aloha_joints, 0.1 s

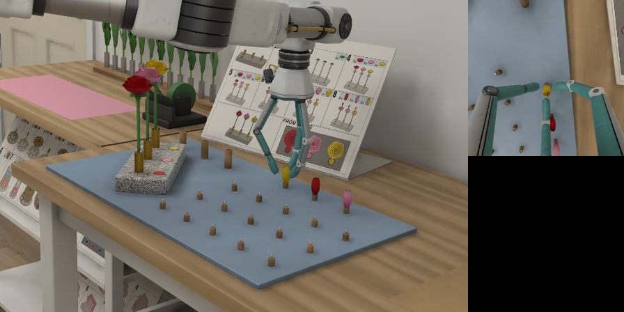R joints 83 33 -85 48 -96 84 -126, 705 -263 50, 0 0 -100, 77 -63 0, 28, tips 0 -20 199, 17 10 200, -17 10 200. Torso joints 350. Base. Camera -320 -1257 515, 64 71 -30, 76 -65 5
[1.441, 0.571, -1.483, 0.831, -1.679, 1.471, -2.197, 0.16, 0.000, -0.020, 0.199, 0.017, 0.010, 0.200, -0.017, 0.010, 0.200, 0.350, 0.000, 0.000, 0.000]

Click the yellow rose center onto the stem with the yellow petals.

[1.441, 0.572, -1.483, 0.833, -1.679, 1.470, -2.197, 0.12, 0.000, -0.015, 0.199, 0.012, 0.007, 0.200, -0.012, 0.007, 0.199, 0.350, 0.000, 0.000, 0.000]
